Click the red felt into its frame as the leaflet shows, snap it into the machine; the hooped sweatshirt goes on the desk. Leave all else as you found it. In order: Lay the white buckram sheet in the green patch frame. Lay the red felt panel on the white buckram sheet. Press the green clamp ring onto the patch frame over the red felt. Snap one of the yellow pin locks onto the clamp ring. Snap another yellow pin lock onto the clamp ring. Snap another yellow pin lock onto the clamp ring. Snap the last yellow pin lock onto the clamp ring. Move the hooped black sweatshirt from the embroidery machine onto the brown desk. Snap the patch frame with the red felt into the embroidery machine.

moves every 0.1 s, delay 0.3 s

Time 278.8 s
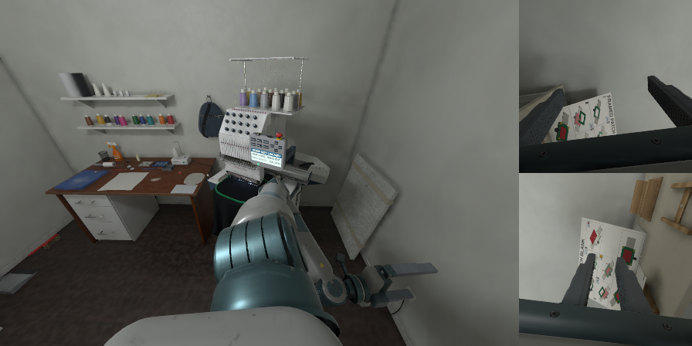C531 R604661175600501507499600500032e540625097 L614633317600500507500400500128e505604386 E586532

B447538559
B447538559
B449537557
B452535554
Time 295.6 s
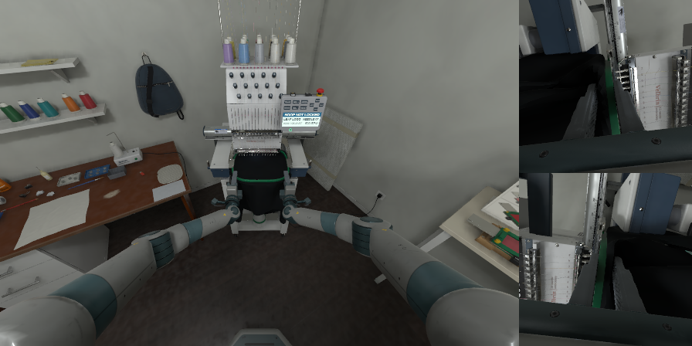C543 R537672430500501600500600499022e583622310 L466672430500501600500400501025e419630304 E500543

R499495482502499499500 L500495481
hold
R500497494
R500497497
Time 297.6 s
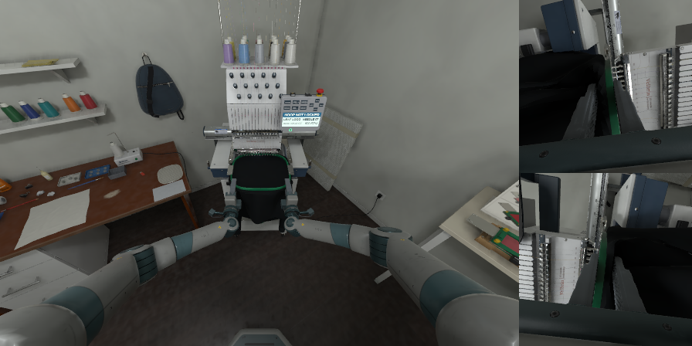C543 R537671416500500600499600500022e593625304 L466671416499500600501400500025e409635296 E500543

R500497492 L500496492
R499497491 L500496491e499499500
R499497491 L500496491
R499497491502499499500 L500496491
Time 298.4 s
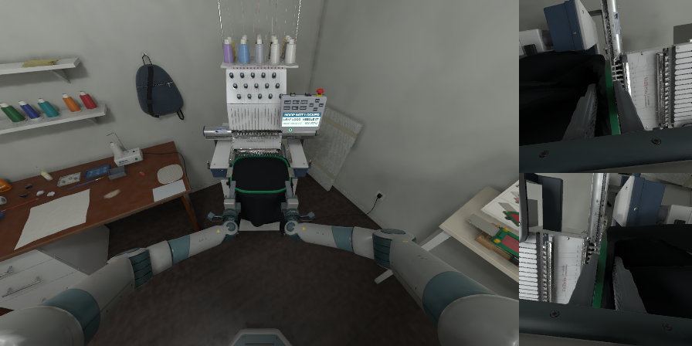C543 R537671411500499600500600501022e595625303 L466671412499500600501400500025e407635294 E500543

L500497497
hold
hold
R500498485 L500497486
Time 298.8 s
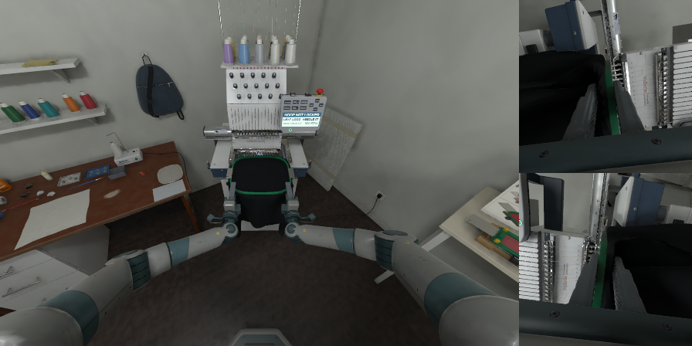C543 R537671410500499600500600501022e596625302 L466671410499500600501400500025e406636294 E500543

R500498471 L500497471
R500497455 L500496456
R500495446502500500500e518507481 L500494447e481507475
R500492440e521505479 L500491440e478506473
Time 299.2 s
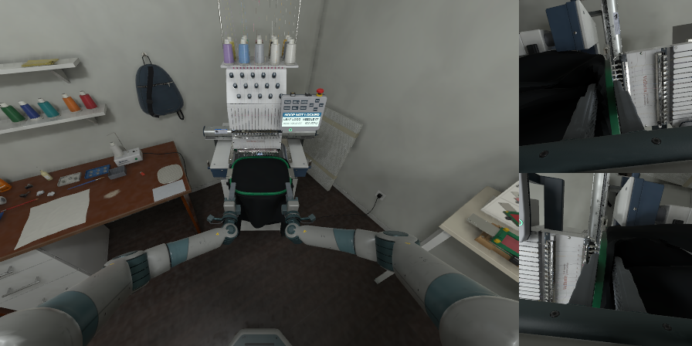C543 R537671406500499600500600501022e598626300 L466671406499500600501400500025e404637291 E500543

R500487437e522504479 L500487438
R501477440e525501479 L500477440
R501466446e526496483 L500466446
R500452462e524489492 L500452462
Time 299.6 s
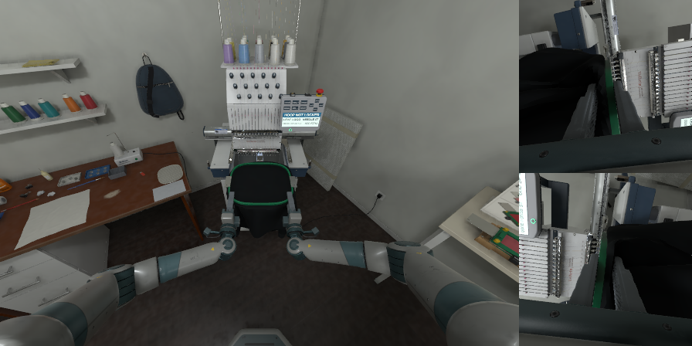C543 R536669388501499600499600501022e605628293 L466669388499500600501400500025e396639282 E500543

R500441479e522483501 L500441478
R500434493e519479508 L499434493
R500431501502499500500e516477512 L499431500
R500430504e514476514 L499430503
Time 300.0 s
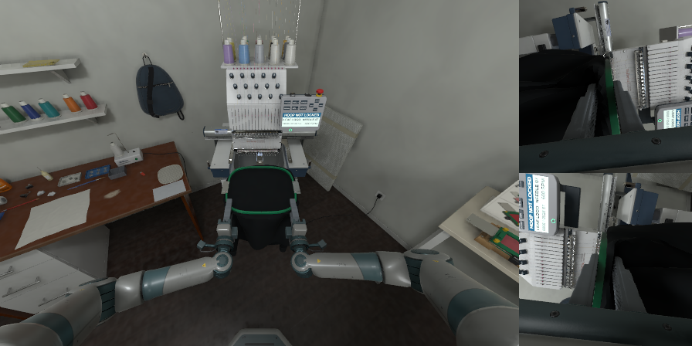C543 R537656374501500600499600500022e613626290 L466656374499500600501400500025e389638277 E500543

R500430503e512475516 L500429503
R500429503e509475517 L500429503
R500430503e507474518 L499429503
R500429503e506473519 L499429503
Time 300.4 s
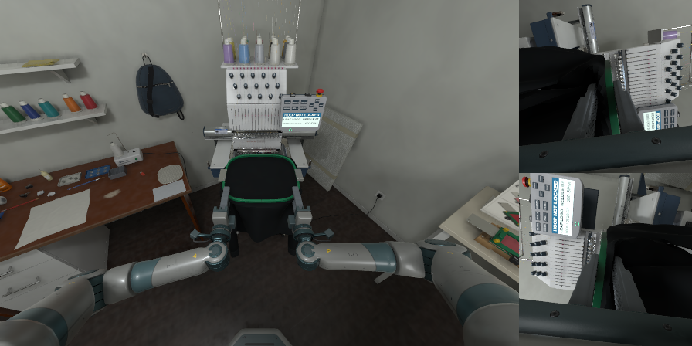C543 R536634374500500600499600500022e618617293 L466634374499501600501400501025e385633282 E500543

R500431503e504472520 L499430503
R500432503e503472520 L500432503
R500436503e501473519 L500436502
R500447502e500477516 L500447501
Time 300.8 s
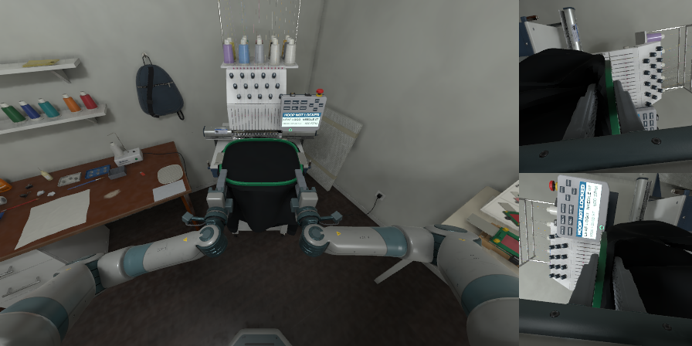C543 R536611376500500600499600500022e620609300 L466611376499501600501400501025e385627291 E500543

R500460500 L499460500
R500476499 L499475500
R500487499
L499494499
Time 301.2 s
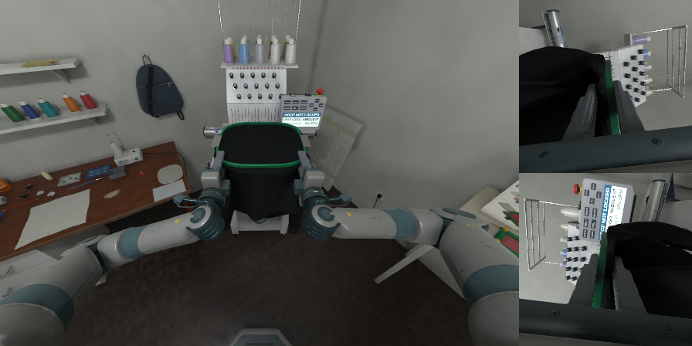C543 R536593377500500600499600500022e620601306 L466594377499500600501400500025e387621299 E500543

hold
hold
hold
B498504497
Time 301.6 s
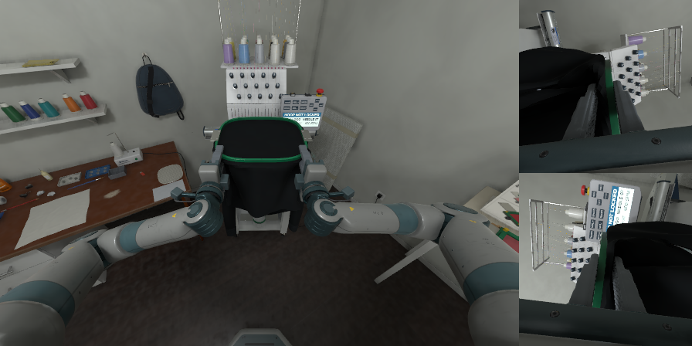C543 R536591377500499600499600501022e620599306 L466591377500500600501400500025e387620300 E500543

B495510493
B491518487
B487525482
R496497496501500499500 B483532477
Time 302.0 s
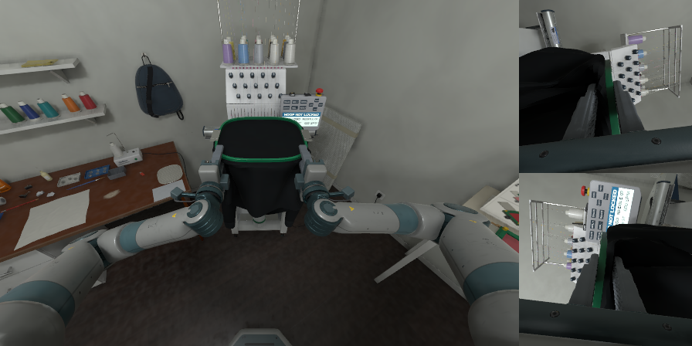C543 R536591377500499600499600501022e619599306 L465591377500500600501400500025e386619300 E500543

B481539472
B478545468
B476549464
B474553461
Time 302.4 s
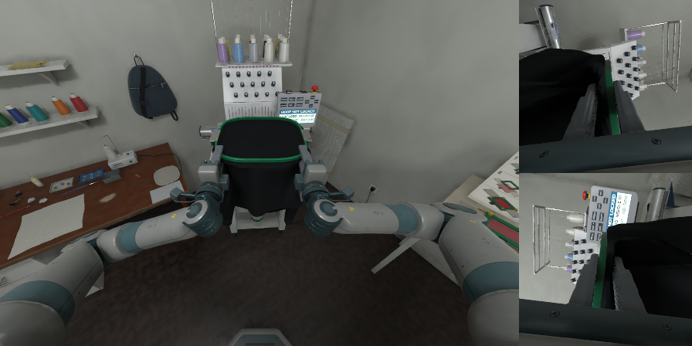C543 R536590377500499600500600501022e619599307 L465591377500500600501400500025e386619300 E500543

B473558459
B471561457
B470563455
B469564454
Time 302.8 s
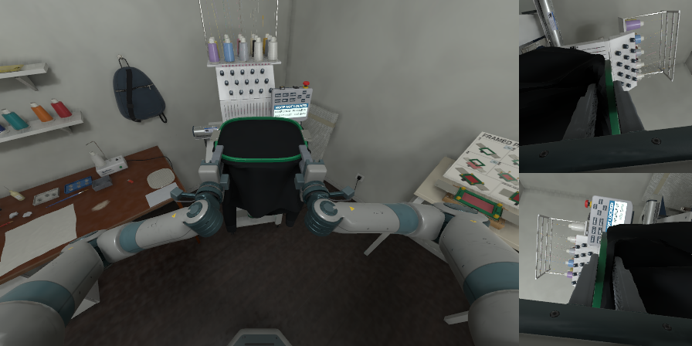C543 R536591377500500600499600500022e620599306 L466591377500500600501400500025e386620300 E500543

B469564453
L499498499 B470563454
B471562455
B472560457
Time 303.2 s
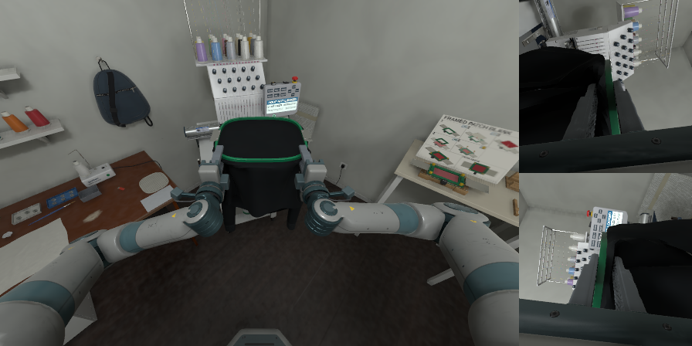C543 R536590377500500600500600500022e621599307 L466591377500500600501400500025e387620301 E500543

B473556459
B475552463
B477547466
B479542470
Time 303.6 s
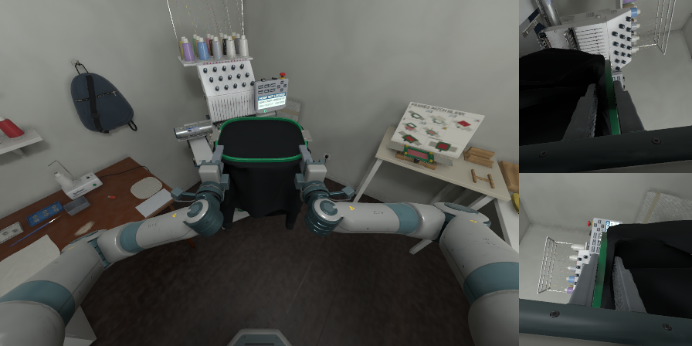C543 R537591377500500600500600500022e621599307 L466591377500500600500400500025e387620301 E500543

B482536474
B485529478
B489522483
B493515489
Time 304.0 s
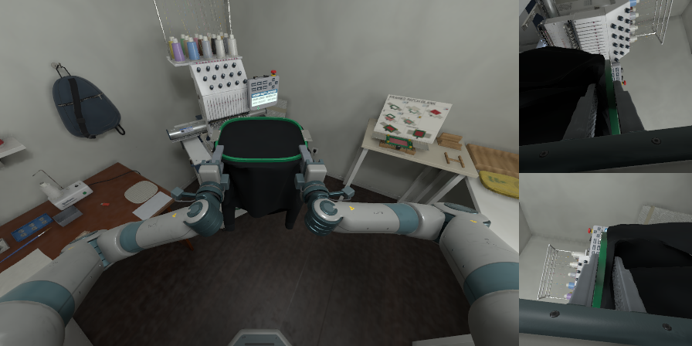C543 R537591377500500600500600500022e621599307 L466591377500500600500400500025e387620301 E500543

B496507495
B499504499
B500509502
L500497498502500500500 B499518504
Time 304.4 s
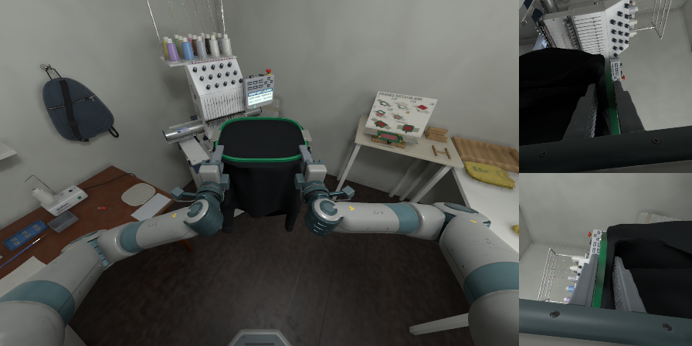C543 R537591377500500600500600500022e622599307 L466591378500500600500400500025e388620301 E500543

B498527507
B498536509
L492497497 B498545510
B498552511
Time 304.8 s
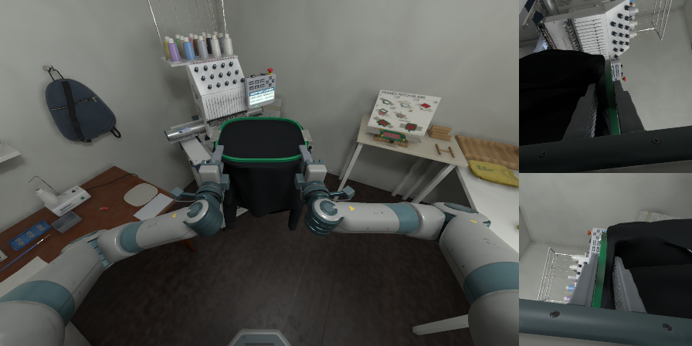C543 R536591377500500600499600500022e618599306 L465591377500500600501400500025e384619300 E500543

B497557513
B497561515
B497564515
B496567516
